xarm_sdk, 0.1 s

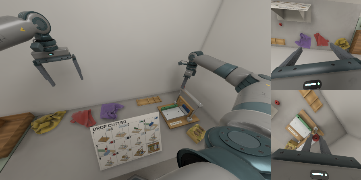R 497 -706 1085, 0 0 -100, 47 -88 0, 31. L 682 99 1285, 0 0 -100, 0 100 0, 128. Base. Camera 131 -42 1571, 68 -35 -65, -46 -89 0
right.set_servo_cartesian([497.4, -706.2, 1084.9, -180.0, 0.0, 28.0])
right.set_gripper_position(203)
left.set_servo_cartesian([682.2, 99.0, 1285.0, 179.9, -0.1, -180.0])
left.set_gripper_position(850)
base.move(0.0, 0.0, 0.0)

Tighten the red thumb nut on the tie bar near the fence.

right.set_servo_cartesian([496.9, -706.5, 1085.4, -179.9, 0.1, 12.0])
right.set_gripper_position(137)
left.set_servo_cartesian([682.4, 99.0, 1284.8, 179.9, -0.1, -180.0])
